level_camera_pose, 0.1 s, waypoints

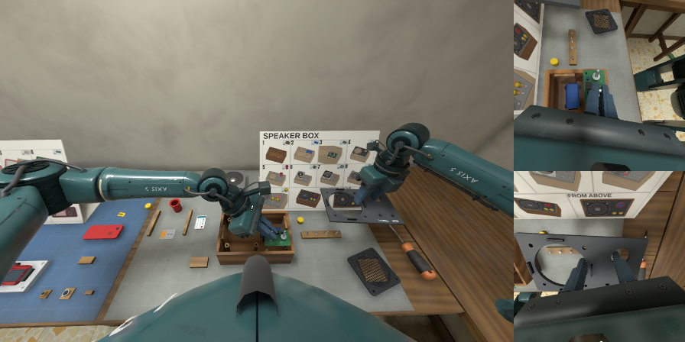R 333 417 324, -1 100 -1, 97 1 23, 46. L 39 437 223, 65 74 -17, -24 -1 -97, 5. Base. Head 0 43. Camera 570, 0 68 73, 100 0 0
R583604331499600499597501523046 L510609306565574483476499403005 B500500500 E500500

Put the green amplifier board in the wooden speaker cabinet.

R583604331499600499597501523036 L510611306565574483476499403000 B499500500
